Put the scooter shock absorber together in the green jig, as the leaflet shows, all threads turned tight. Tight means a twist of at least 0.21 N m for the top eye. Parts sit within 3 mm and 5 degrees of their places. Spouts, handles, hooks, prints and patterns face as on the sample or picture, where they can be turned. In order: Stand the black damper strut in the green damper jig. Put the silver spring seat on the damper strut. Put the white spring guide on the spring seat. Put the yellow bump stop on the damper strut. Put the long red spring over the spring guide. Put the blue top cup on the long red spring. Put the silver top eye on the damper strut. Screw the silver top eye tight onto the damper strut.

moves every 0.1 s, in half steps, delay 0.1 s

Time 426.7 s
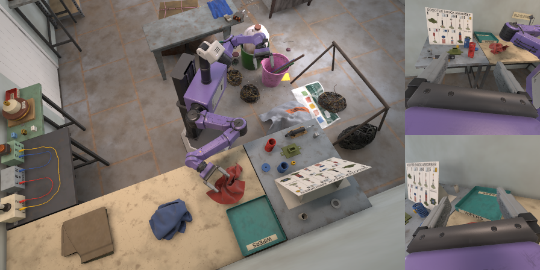C566 R505815318578509438438496421094e531809400 L577802499509516402400504492094e529845603

hold
L502500499501500502500
L506504498503498508500
L516512499503496519500
L527522497507492533500
L540532496510488548500
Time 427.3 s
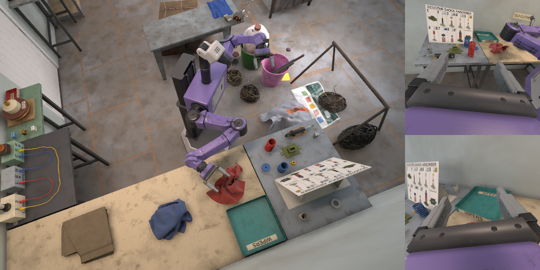C566 R505815318578509438438496421094e531809400 L578802499509518402400500491094e530844603

L551542494513482561500
L561552494516476573500e531464499
L566564496518470584500
L572574497521464591500
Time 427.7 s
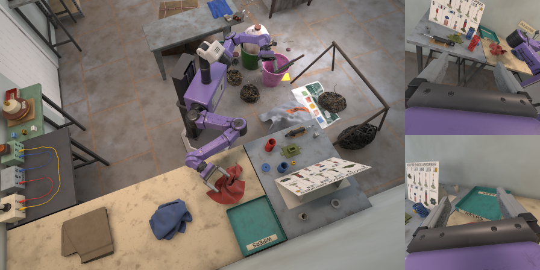C566 R505815318578509438438496421094e531809400 L587809498510528404408467481094e533838604

L576584496523456595500
L578592500527450597500
L576598504528442596500
L574600507529438593500
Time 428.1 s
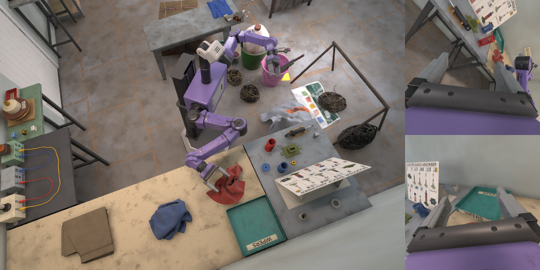C566 R505815318578509438438496421094e531809400 L600823497511546412447428455094e540829603

L569600511527434587500
L564598514527432580500
L557594518528432573500
L551586520527434561500
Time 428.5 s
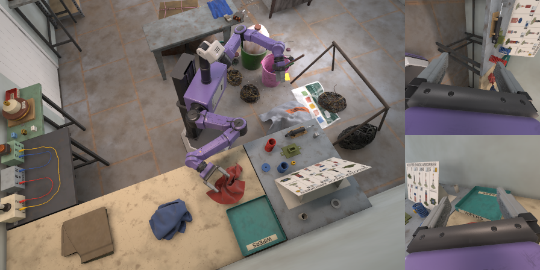C566 R505815318578509438438496421094e531809400 L612841499511567426511425434094e549820599

L543576520524438551500
L535564518521446541500
L527550516518456531500
L519538511514468522500
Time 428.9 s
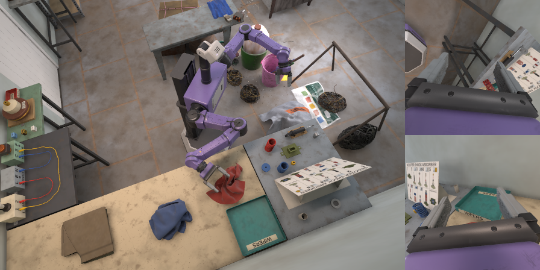C566 R505815318578509438438496421094e531809400 L620855502511580442559447438094e556815594

L513524509509478513500
hold
hold
L500500500
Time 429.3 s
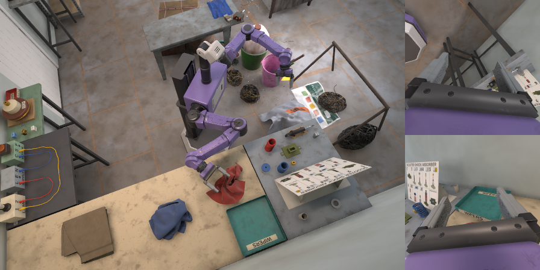C566 R505815318578509438438496421094e531809400 L623861504510585449573458446094e558813592

L500500500
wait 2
R500492500 L500492500
R500478500e500480500 L500478500e500482500
R500460500e500462500 L500460500e500462500
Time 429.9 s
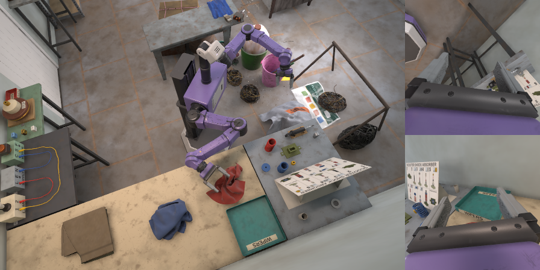C566 R505815318578509438438496421094e531809400 L623861504510585449573458446094e558813592

R500444500e500446500 L500444500e500446500
R498436501e500440500 L498434501e500442500
R498434501e498440501 L500434500e500444500
R500442500e500446500 L500442500e500448500
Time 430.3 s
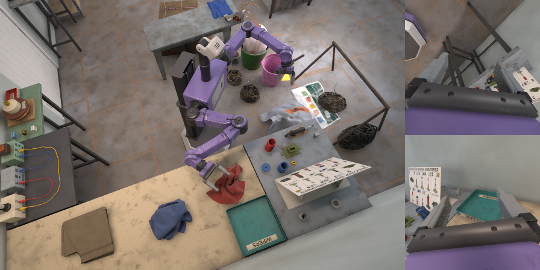C566 R505806318578509438438496421094e531801400 L623852504510585449573458446094e558805592

R500448500e500448500 L500448500e500448500
R500456500e500450500 L500456500e500448500
R500468500e502458499 L500468500e500456500
hold
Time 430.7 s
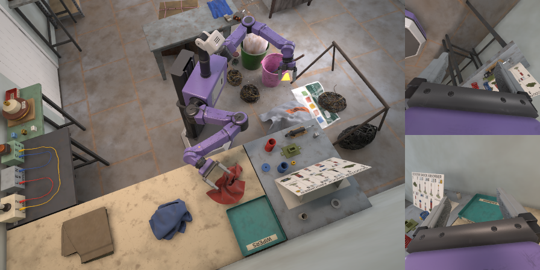C566 R505796318578509438439496421094e531791400 L623842504511585449573458446094e558795592

hold
hold
hold
hold
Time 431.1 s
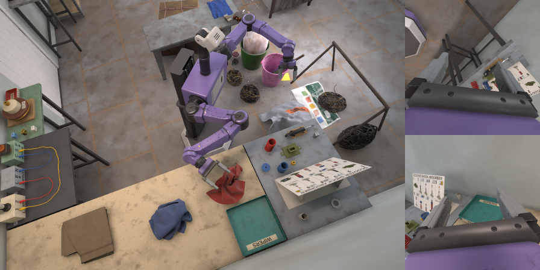C566 R505794318578509438438496421094e531788400 L623840504510585449573458446094e558792592

B500500499
B499500491
B496500474
R496500498 L499498498 B493500454
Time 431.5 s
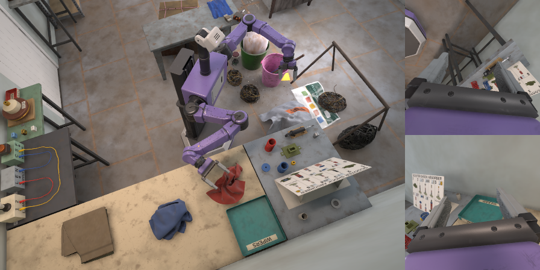C566 R503794318577509437437496422094e530788400 L623840502510585448572458445094e559792592

L497496495 B491500442
B491500441
R497500500 B492500449
B495500466
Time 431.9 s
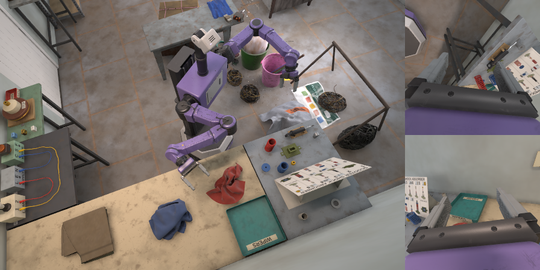C566 R473795316567509426426497433094e514788393 L620840480502585448563458434094e570792580

L503502503 B500500484
R504498501 L503502503 B511500488
B527500475
B543498458
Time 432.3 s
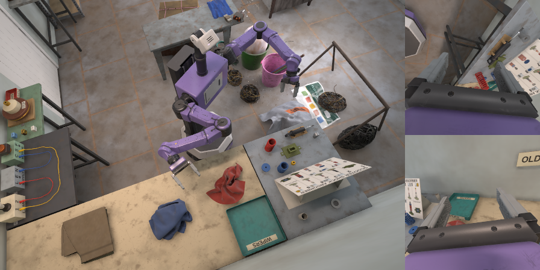C566 R463794316562509422422496437094e507788390 L621839471499585447559458431094e576792572

B554497446
R504508490 L504504490 B558497443
B556498447
B546498455
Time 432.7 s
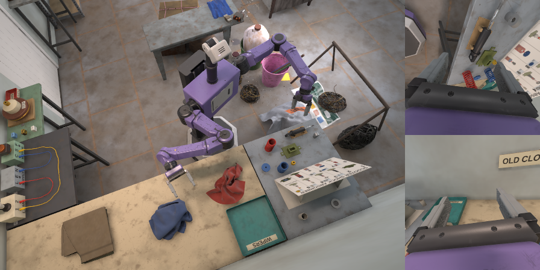C566 R455795303550510414414496449094e509788373 L634840433491585449548459423094e602792544

B531499468
R497496505 B514500485
R497496505 L496494510
hold
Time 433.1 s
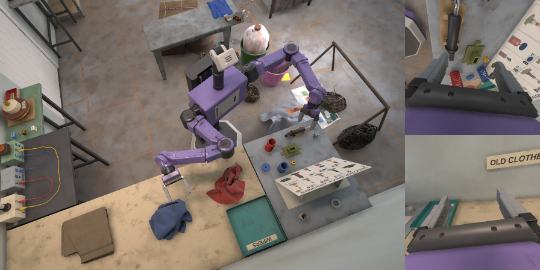C566 R450795298544510411410497456094e508788361 L638840414487585450542459419094e618792522

hold
hold
hold
hold
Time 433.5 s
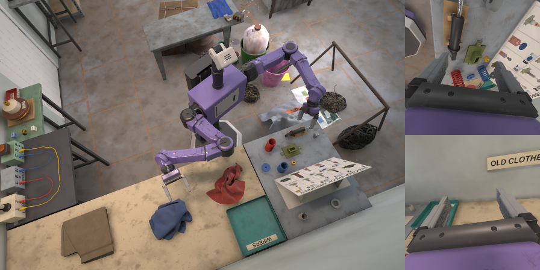C566 R450794299544509411410496456094e509788362 L637840416487585449542458419094e617792523

hold
L499500502
hold
hold
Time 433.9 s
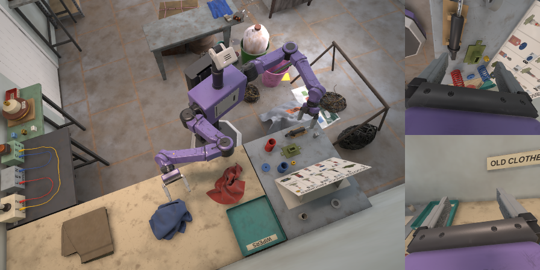C566 R450794299544509411410496456094e509788362 L637840416487585449542458420094e617792523

L502506501502502504460
L502512504505504510460
L506526506509508520460
L509538505512510526488
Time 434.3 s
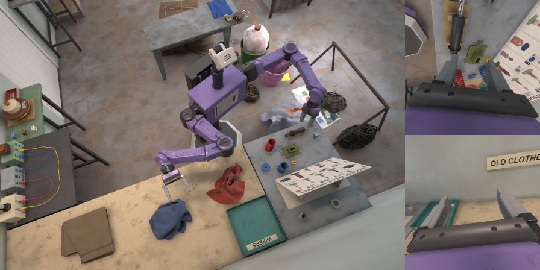C566 R450794299544509411410496456094e509788362 L637841416483586451542461418053e618792522

L510548506515514533500
L511550509517514537500
L511550509517516537500
L511548509517514537500
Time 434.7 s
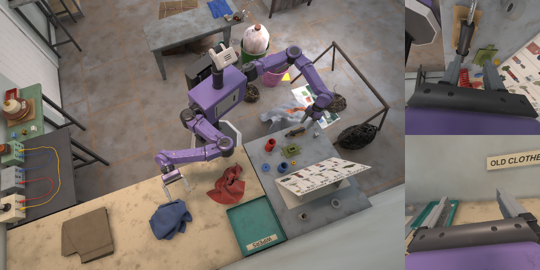C566 R450794299544509411410496456094e509788362 L639849417463584461542478412046e621790513

L511546509516514535500
L511542509515512533500
L509534505512510526500
L505524503508508517500
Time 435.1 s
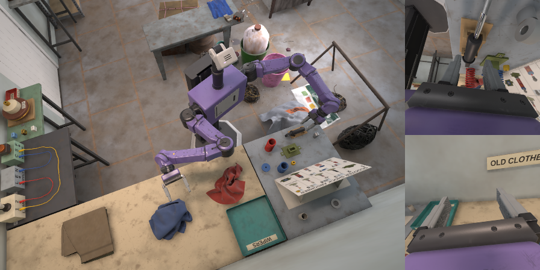C566 R450794299544509411410496456094e509788362 L641857419442577473537495407046e624791499

L502512501504504509500
hold
hold
hold
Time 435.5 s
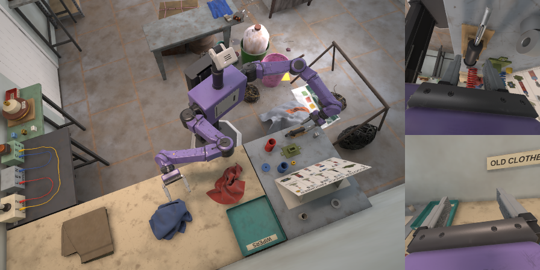C566 R450794299544509411410496456094e509788362 L642860419437574477535500406046e624793492

hold
L492512498
L482526496501502498500
L472538492
L471540489
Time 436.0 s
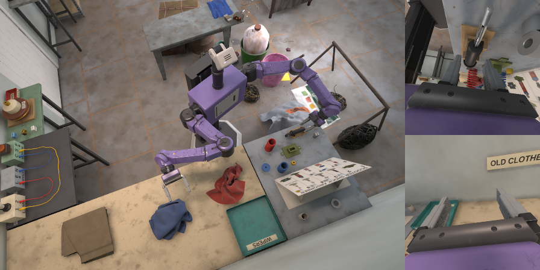C566 R450794299544509411410496456094e509788362 L640861418437574477534500406046e624794492

L473536490
L477528491
L486516496
L494508499500500500470
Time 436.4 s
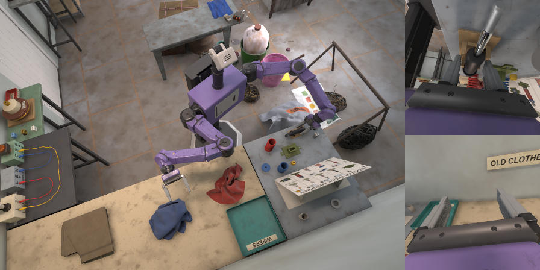C566 R450794299544509411410496456094e509788362 L636868417437575478534500406046e624796492

L500500500
L500498500
hold
hold
hold
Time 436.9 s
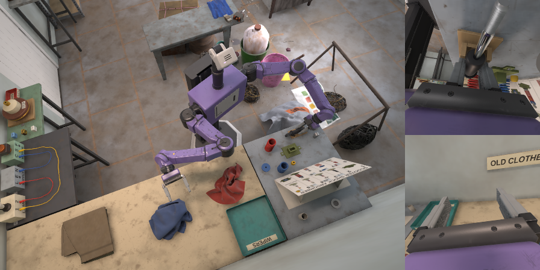C566 R450794299544509411410496456094e509788362 L635869417438575478534500406029e624796492

hold
L500496500
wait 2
L500480500
L498464499
L498442496501500498500
L496430495502500492500
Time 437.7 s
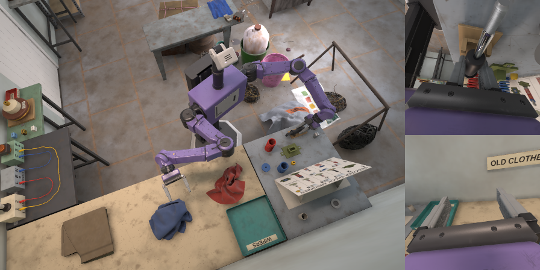C566 R450794299544509411410496456094e509788362 L635866416438575478534500406029e624795493

L496436488507500481500
L492452483510500469500
L492466479513502463500
L490470478513502459500
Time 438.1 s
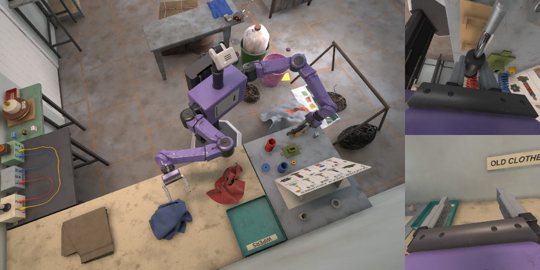C566 R450794299544509411410496456094e509788362 L634856414449584482534500406029e624789495

L491470476513502459500
L490470478513500459500
L490472478514500462500
L490472478514500462500
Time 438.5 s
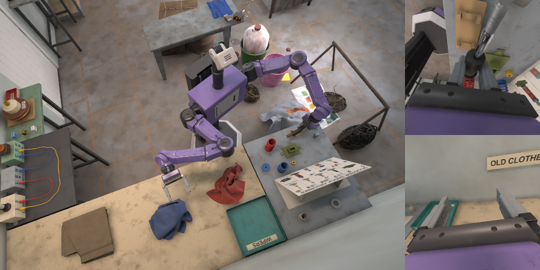C566 R450794299544509411410496456094e509788362 L633851410472595490533500406029e622781494

L491472476513502459500
L493472477513502459500
L493472477513502459500
L490474478513500459500
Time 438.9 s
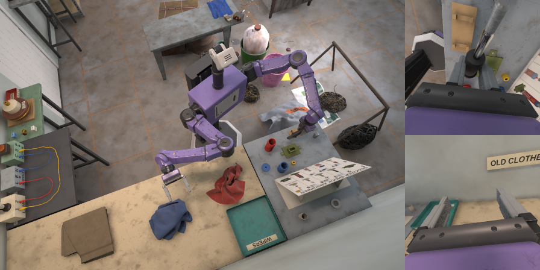C566 R450794299544509411410496456094e509788362 L632847406497600499532500405029e619774488

L489474477513500459500
L488472474513500459500
L486472470515502460500
L485470467513502459500
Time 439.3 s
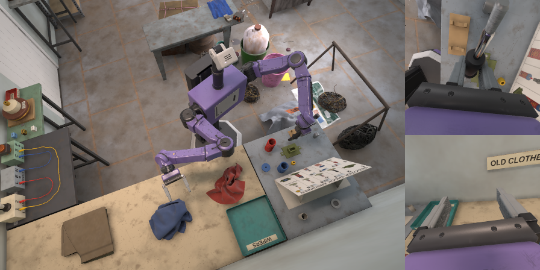C566 R450794299544509411410496456094e509788362 L630843402522597507532499405029e615766479

L483472466513502459500
L483470463513500459500
L481472465513500459500
L481474465513500459500
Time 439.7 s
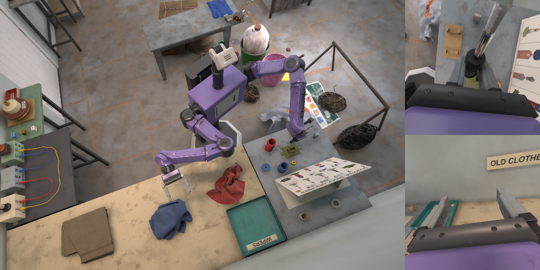C566 R450794299544509411410496456094e509788362 L627838396546587515531500405029e607759467

L482478468512502461500
L484482469513502463500
L487486476511500471500
L490488482506500478500
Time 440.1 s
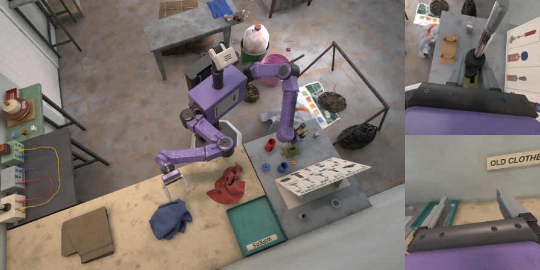C566 R450794299544510411410496456094e509788362 L625835390565573521531500405029e596757454

L494492491503500488500
hold
L497496501501500498500
hold
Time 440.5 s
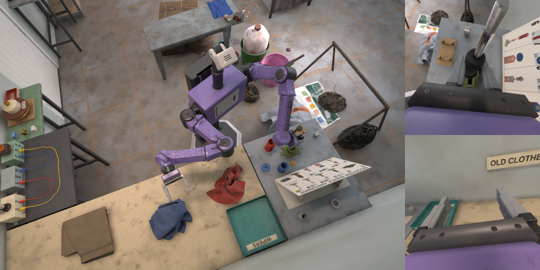C566 R450794299544509411410496456094e509788362 L624834388570567523531500405029e591757449

hold
hold
hold
L492500490501500498500
L485504479
